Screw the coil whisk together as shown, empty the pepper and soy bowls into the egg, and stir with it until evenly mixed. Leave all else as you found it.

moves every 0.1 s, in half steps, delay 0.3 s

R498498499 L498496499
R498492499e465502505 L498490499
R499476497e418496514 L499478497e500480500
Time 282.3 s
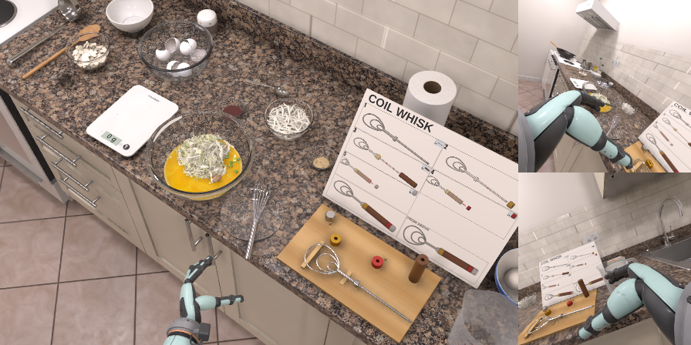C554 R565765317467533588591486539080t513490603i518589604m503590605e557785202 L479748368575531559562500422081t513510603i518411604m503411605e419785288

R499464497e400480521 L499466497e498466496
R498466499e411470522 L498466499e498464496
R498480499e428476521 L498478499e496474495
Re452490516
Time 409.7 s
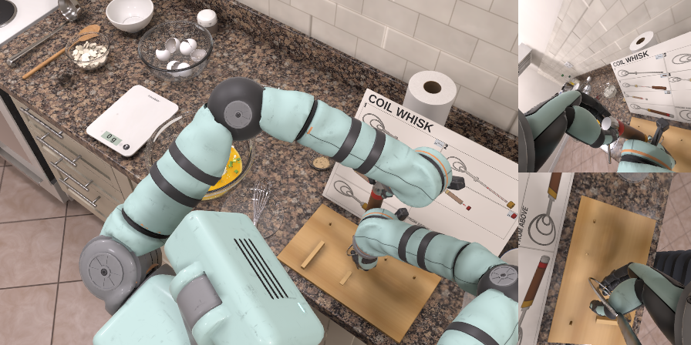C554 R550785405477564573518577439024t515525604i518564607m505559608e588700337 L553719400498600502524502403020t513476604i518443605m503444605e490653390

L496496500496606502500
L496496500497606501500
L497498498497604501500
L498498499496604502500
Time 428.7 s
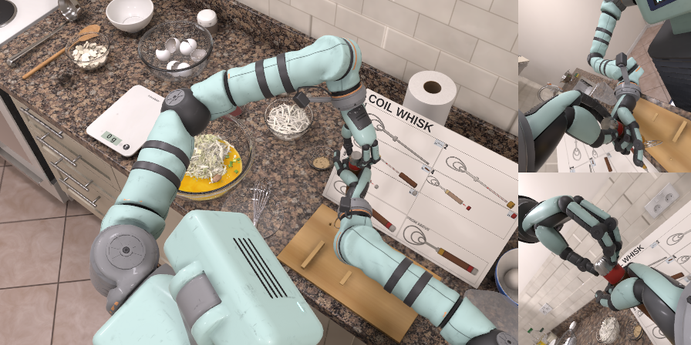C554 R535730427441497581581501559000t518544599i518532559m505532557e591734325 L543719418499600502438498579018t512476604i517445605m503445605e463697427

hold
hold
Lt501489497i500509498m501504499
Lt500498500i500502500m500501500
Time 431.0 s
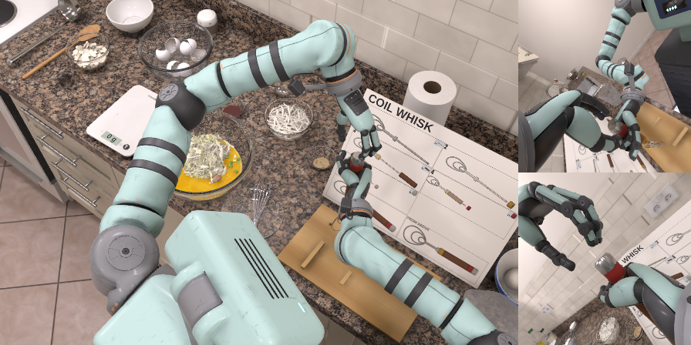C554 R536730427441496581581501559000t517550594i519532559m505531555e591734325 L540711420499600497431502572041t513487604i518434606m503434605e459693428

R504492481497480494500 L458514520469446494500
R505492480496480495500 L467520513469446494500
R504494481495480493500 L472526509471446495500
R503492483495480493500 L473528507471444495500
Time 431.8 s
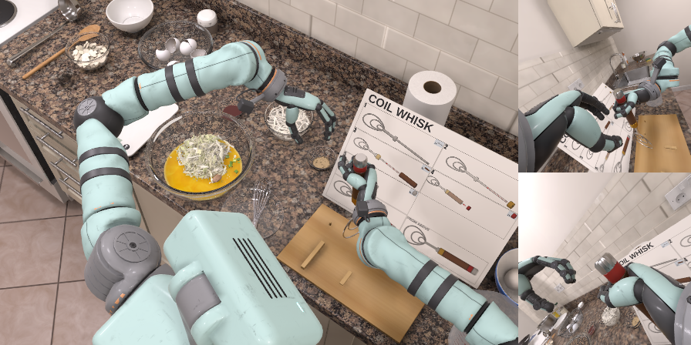C554 R536729422425504566566499575000t517550594i519532559m505531555e599726319 L522717429526589463404525491041t513487604i518434606m503434605e419701427

R503494483495480493500e510462494 L475530504471444495500
R503492483497480494500e508466493 L476528505471446495500
R503492483497480494500e508466493 L476530502471446495500
R503494483495480493500e507474492 L476530502471444495500
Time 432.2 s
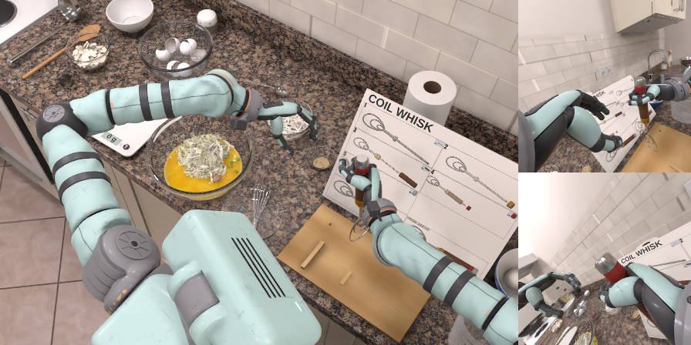C554 R535728419418508556556499583000t517550594i519532559m505531555e602717317 L518723431545580460416523452041t513487604i518434606m503434605e405697420

R503494483495480493500e505486491 L476528502470444492500
R501490487497484494500e503490495 L479520504476452493500
R501496491498492496500e501498498 L490510501488474497500
Re500500500
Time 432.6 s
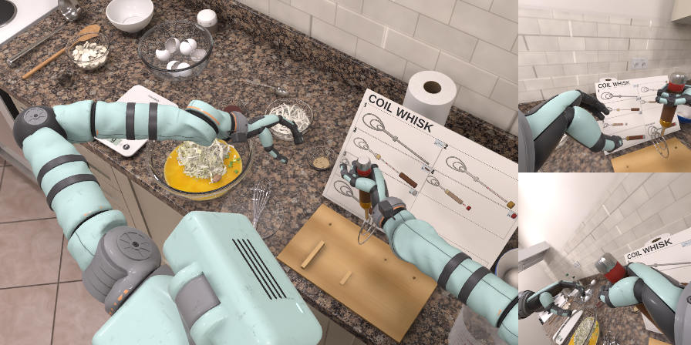C554 R536728415410515541541499591000t517550594i519532559m505531555e604710315 L512732432566568467449509415041t513487604i518434606m503434605e398695416

hold
R499496497501500498500
hold
hold
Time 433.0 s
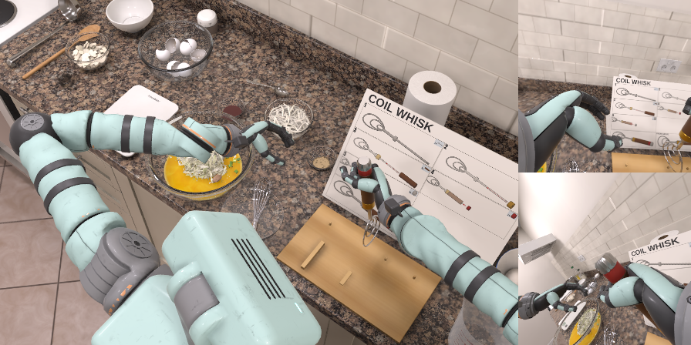C554 R536727414408517534535500594000t517550594i519532559m505531555e605710314 L510734433574562475469500405041t513487604i518434606m503434605e397697415

hold
R499496495
R500496496
hold
hold
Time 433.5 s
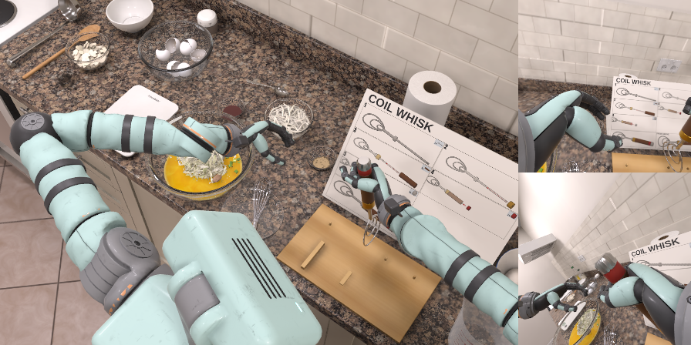C554 R535727414408517534535500594000t517550594i519532559m505531555e604710315 L510734434574562476469500405041t513487604i518434606m503434605e397697415

hold
Lt500503501i500495500m500498500
Lt500516500i500481497m500488499
Lt498531494i500467490m500475496
Lt500537487i500465487m500462489
Lt499530485i500472486m500466486
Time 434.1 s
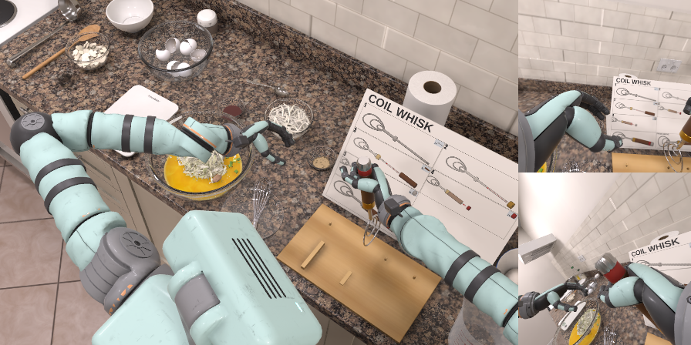C554 R536727414408517534535500594000t517550594i519532559m505531555e605709314 L510734434574562476469500405042t512488605i518433606m503434605e397697415

Lt501518488i500485491
hold
Lt501503497
hold
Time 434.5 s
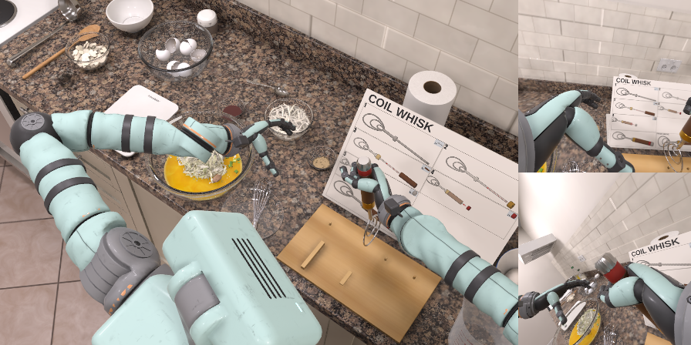C554 R536727414408517534535500594000t517550594i519532559m505531555e605709314 L510734434574562476469500405081t512519599i518400596m503405600e397697415

R500496496
R501496494 B500501500
R504496493 B500502500
R504496493 B500503500
R504496493 B500504500
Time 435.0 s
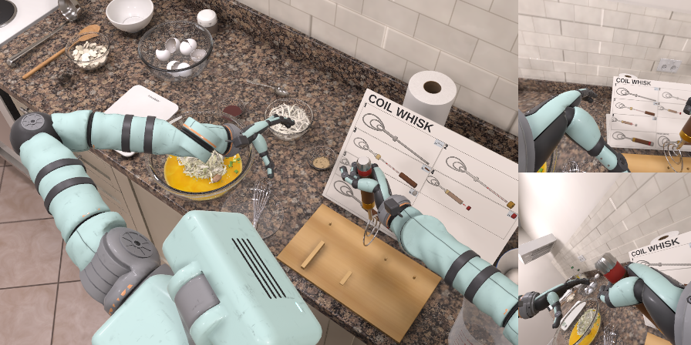C554 R536727413408517534535500594000t517550594i519532559m505531555e605709314 L510734434574562476469500405081t513531589i518390590m503390591e397697415

R507496492 B500505500
R508496491 B500506500
R509496489 B500506500
R512498488 B500507500
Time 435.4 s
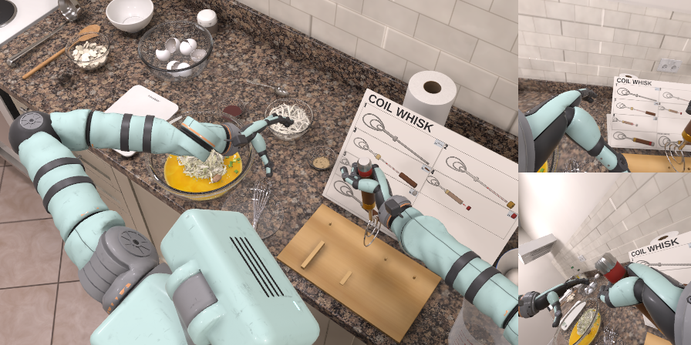C554 R536727413408517534535500594000t517550594i519532559m505531555e604710314 L509734434574562476469500405081t513531589i518390590m503390591e396697416

R513498486 B501508500
R513496486 B501509500
R514496487 B500510500
R515496486 B500510500
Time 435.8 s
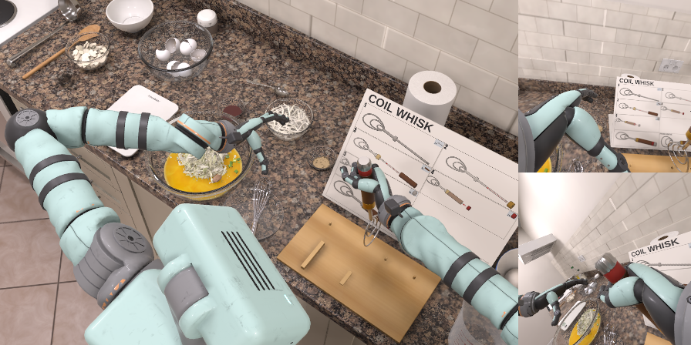C554 R536727413408517534535500594000t517550594i519532559m505531555e603710313 L506734436574562476469500405081t513531589i518390590m503390591e394697417

R515496483 B500511500
R517496482 B500512499
R518496481 B500512499
R520496482 B500513500
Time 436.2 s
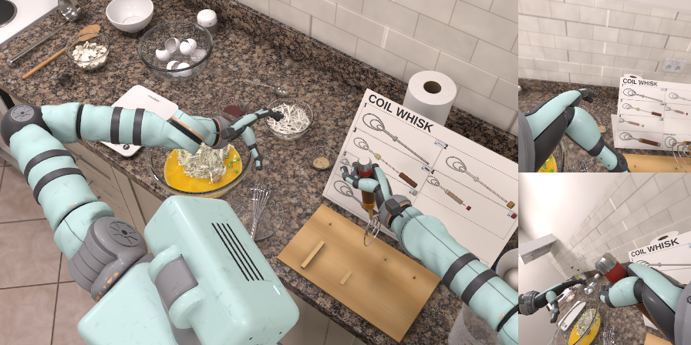C554 R536727414408518534535500594000t517550594i519532559m505531555e601711312 L503735439574562476469500405081t513531589i518390590m503390591e390697420

R520496482 B500514500
R520496482 B501514500
R521498480 B501514500
R524498479 B500515500
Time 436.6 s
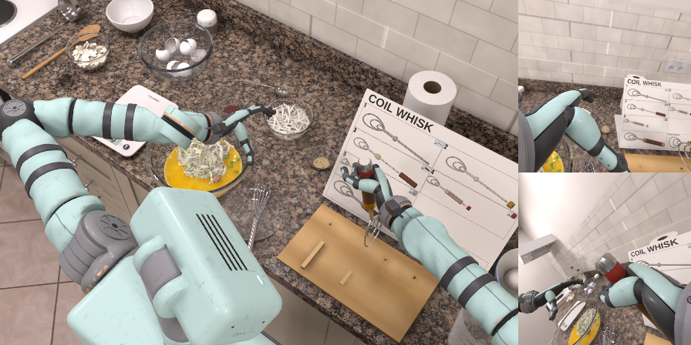C554 R536727413408517534535500594000t517550594i519532559m505531555e598712310 L499734442574562475469500405081t513531589i518390590m503390591e386697423

R525496477 B500515500
R520496477 B500515500
R522496478 B500516500
R525496477500498500500 B500517500
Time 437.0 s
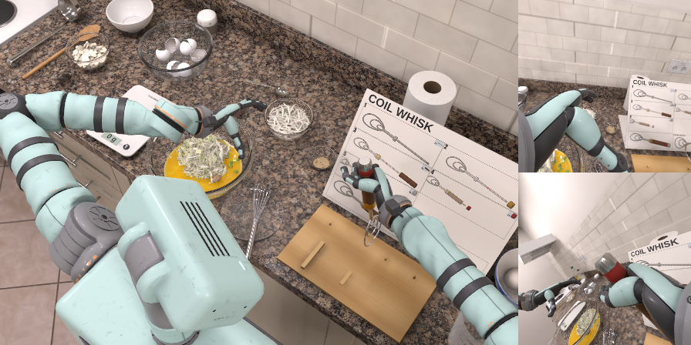C554 R536727413408518534535500594000t517550594i519532559m505531555e594714308 L494735446574562475469500405081t513531589i518390590m503390591e381697428

R525496477 B500517499
R524498479 B501517499
R525498477 B501517500
R526496478 B500517500
